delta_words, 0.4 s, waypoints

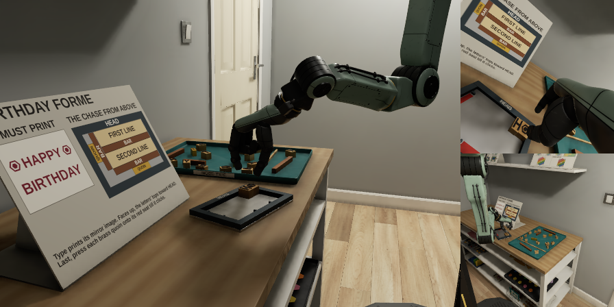R 42 273 963, -10 99 7, -83 -12 54, 19, tips 19 30 149, 20 83 150, 8 54 87, -13 48 79. Base. Camera 349, 0 24 97, 100 0 0

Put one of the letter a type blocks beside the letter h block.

R right 6 down 8 away 160 tipnear 1 ccw 24 tipright 5 close 1t500500500i500500500m500499503r500500500
